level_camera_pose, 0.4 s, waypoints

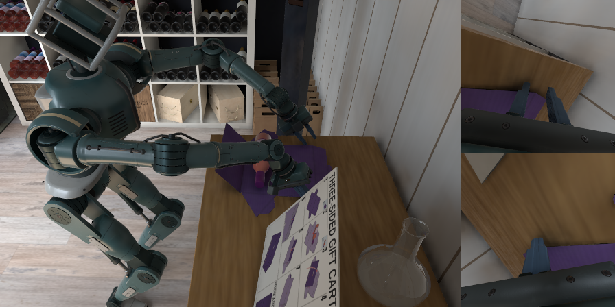R 225 816 767, 58 81 -11, -75 58 32, 0. L 273 806 1048, 59 80 -3, 80 -59 12, 30. Base. Camera 834, -1 64 77, 100 1 0
R556704442558581489425558532000 L568702512559580497580441512030 B500500500

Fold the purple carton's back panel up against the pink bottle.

R555699442557581490430555546000 L567697512555583496581447524030
